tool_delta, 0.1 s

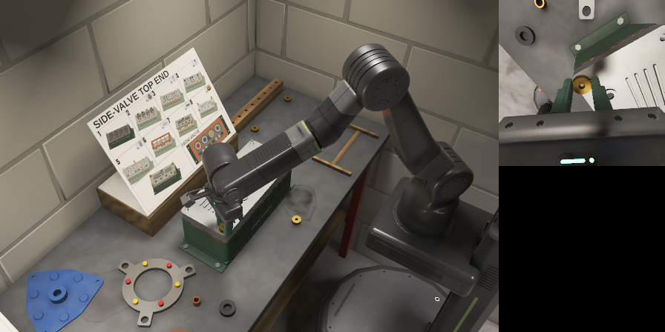R -58 991 758, 0 100 0, -50 0 86, 27. Base. Camera 1149, 0 71 70, 100 0 0

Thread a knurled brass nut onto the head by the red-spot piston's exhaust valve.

R500499501500500500515 B500500500
